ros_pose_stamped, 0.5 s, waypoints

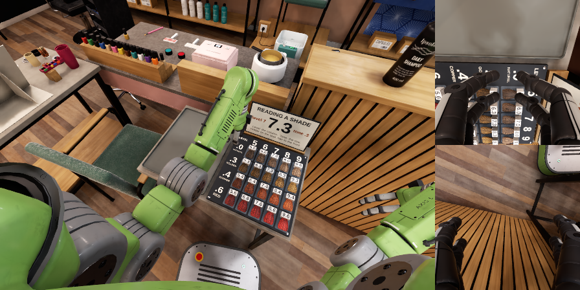R 357 -504 75, 0 0 -100, 0 100 0, 126, tips 18 -74 147, 18 74 147, -18 74 147, -18 -74 147. L 540 24 110, 1 0 -100, 97 -25 1, 23, tips 19 20 147, 18 -19 147, -18 -19 147, -18 19 146. Base. Head 10 56. Camera 103 11 700, 54 10 -83, 18 -98 0
right_pose: {position: {x: 0.3568, y: -0.5041, z: 0.0750}, orientation: {x: 0.000, y: -1.000, z: -0.002, w: 0.000}}
right_gripper: {position: 0.1261}
right_thumb: {thumb_x: 0.0185, thumb_y: -0.0738, thumb_z: 0.1467}
right_index: {index_x: 0.0184, index_y: 0.0736, index_z: 0.1467}
right_middle: {middle_x: -0.0184, middle_y: 0.0736, middle_z: 0.1467}
right_ring: {ring_x: -0.0184, ring_y: -0.0736, ring_z: 0.1467}
left_pose: {position: {x: 0.5402, y: 0.0241, z: 0.1103}, orientation: {x: 0.791, y: 0.611, z: 0.002, w: 0.003}}
left_gripper: {position: 0.0230}
left_thumb: {thumb_x: 0.0186, thumb_y: 0.0195, thumb_z: 0.1468}
left_index: {index_x: 0.0184, index_y: -0.0194, index_z: 0.1466}
left_middle: {middle_x: -0.0184, middle_y: -0.0192, middle_z: 0.1470}
left_ring: {ring_x: -0.0184, ring_y: 0.0194, ring_z: 0.1465}
base: {forward: 0.0000, left: 0.0000, turn_left: 0.000}
head: {pan: 0.181, tilt: 0.982}

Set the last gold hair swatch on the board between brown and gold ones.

right_pose: {position: {x: 0.3569, y: -0.5043, z: 0.0750}, orientation: {x: 0.000, y: -1.000, z: -0.001, w: 0.000}}
left_pose: {position: {x: 0.5352, y: 0.1427, z: 0.1099}, orientation: {x: 0.792, y: 0.611, z: 0.001, w: -0.003}}
left_gripper: {position: 0.0231}
left_thumb: {thumb_x: 0.0186, thumb_y: 0.0196, thumb_z: 0.1468}
left_index: {index_x: 0.0184, index_y: -0.0192, index_z: 0.1466}
left_middle: {middle_x: -0.0184, middle_y: -0.0191, middle_z: 0.1470}
left_ring: {ring_x: -0.0184, ring_y: 0.0190, ring_z: 0.1464}
base: {forward: 0.0000, left: -0.0001, turn_left: 0.000}
